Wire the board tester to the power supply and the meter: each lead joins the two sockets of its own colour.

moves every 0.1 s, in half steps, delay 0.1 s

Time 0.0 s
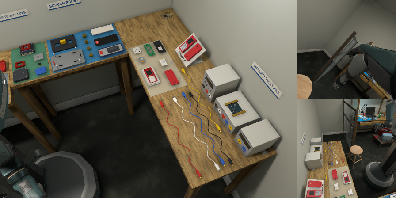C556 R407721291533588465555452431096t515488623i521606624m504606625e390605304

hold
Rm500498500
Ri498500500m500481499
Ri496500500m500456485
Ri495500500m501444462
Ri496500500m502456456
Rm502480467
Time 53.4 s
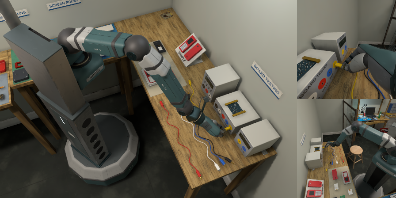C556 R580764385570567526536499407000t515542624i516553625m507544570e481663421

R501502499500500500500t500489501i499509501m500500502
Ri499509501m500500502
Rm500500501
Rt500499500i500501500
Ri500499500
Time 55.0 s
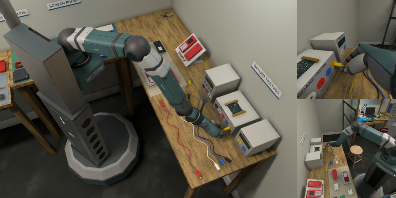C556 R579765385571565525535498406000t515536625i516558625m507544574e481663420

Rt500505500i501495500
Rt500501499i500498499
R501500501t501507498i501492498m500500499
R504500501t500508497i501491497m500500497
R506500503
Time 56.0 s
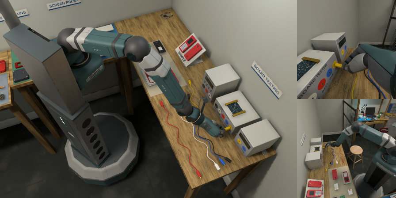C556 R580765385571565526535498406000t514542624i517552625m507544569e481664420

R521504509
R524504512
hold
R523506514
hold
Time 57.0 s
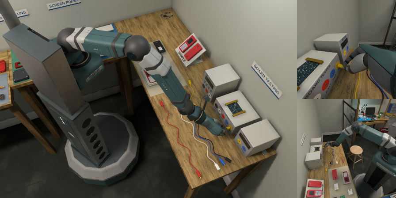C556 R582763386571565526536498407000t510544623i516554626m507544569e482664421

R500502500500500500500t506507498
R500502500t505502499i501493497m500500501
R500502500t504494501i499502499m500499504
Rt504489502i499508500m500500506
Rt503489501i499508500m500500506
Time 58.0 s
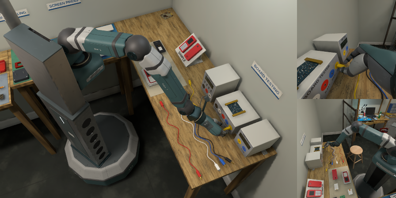C556 R581763386571566526536498407006t515532624i516562625m506544574e481663421

R493486499500500500500
R486476498500502500500
R479466493
R471456489500504500500
R469450489500504500500
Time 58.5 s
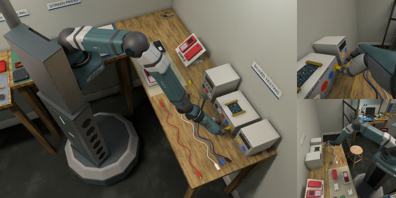C556 R578757385571565525535498406006t515532624i516561625m506544574e479655421

R473454491
R481466493500502500500
R490484496
hold
hold
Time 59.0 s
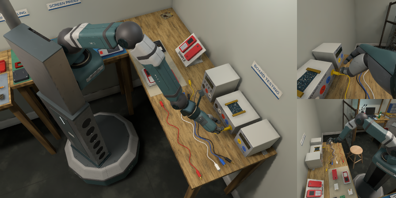C556 R572749383572565523532498405006t515532624i516561625m506544574e475647421

hold
R506512503
R511526505501498501500
R519542507
R524550506500496503500
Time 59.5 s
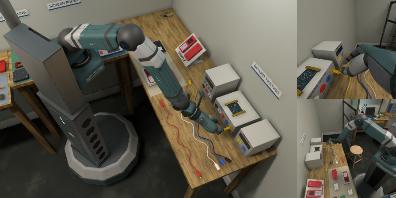C556 R574754384571566524533499406006t515532624i516561625m506544574e477652421

R524552506
R519550507
R510536504500498500500
R504522501
R503510500500500500500
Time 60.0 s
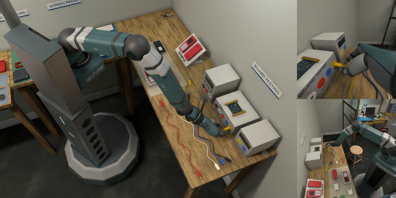C556 R579765385570567526535499406006t515532624i516561625m506544574e481663420

hold
hold
Rt500503500i500496500
hold
Ri500496500
Rt500503500i501495500
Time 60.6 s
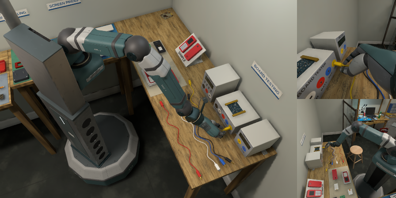C556 R579765385570567526535499406002t516534624i516558625m506544574e481663420

Rt500503500
Ri500501500
Rt500503501i500501500
Rt499503501
Rt500504500
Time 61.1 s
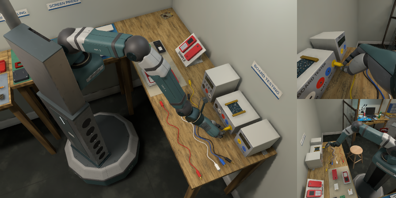C556 R579765385570567526535499406000t516538624i516557626m506544574e481663420

Rt500506500
Ri500498499
Rt500511496i501489496m500500499
Rt502519492i503480492m501500497
Rt503524488i505475489
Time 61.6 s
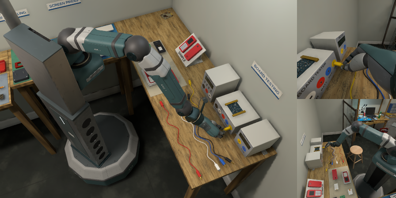C556 R579765385570567526535499406000t515541625i516557625m506544573e481663420

Rm500500497
R504500501m500500497
R509500503t502524489m500500497
R511500505500498500500i504478490m500500497
R514500505m500500497
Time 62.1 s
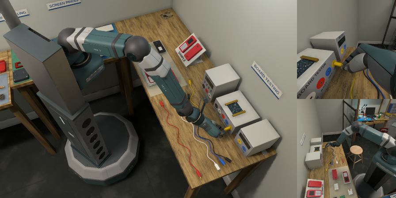C556 R580765385570567526536499407000t514541624i516555625m506544568e481664420

R516502507m500500497
R517504508500498500500t505521491i503481492m500500497
R519504509t505516494i502486494m500500497
R521504509t505511497i501491497m500500499
R522506512t505507498i501495499m500500502
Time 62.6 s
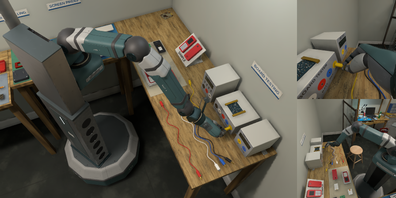C556 R580765385570567526536499407000t511541624i517553625m506544564e481664420

hold
Rm500500504
Rt505509498
Ri501495498
Rm500500501
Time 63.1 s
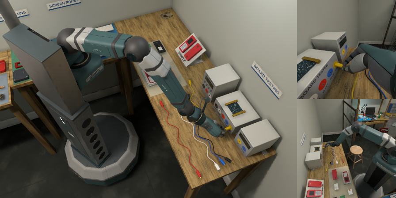C556 R581765385570567526536499407000t511540624i516553625m506544568e482664421

R516506510
R507504504
R500500500500500500500m500500501
Rt504504498i501497499m500500502
R503500503t503497499i500503500m500499503
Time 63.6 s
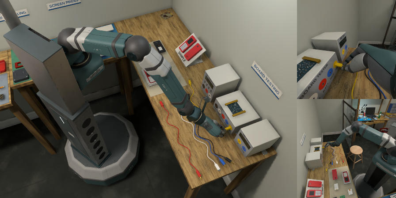C556 R580765386570567526536499407000t513541624i516555625m506544570e481664421

R503502500500500500500t502491500i499507500m500499504
R503502500t501490500i499507500
Ri498507501m500500502
Rt500497500i499503500
Ri500501500
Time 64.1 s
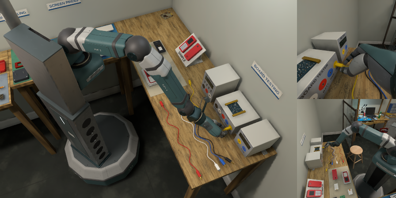C556 R581765385570567526536499407006t515532624i515562625m507543574e481664421

hold
R496494499
R491486497
R486476498500502500500
R479468496
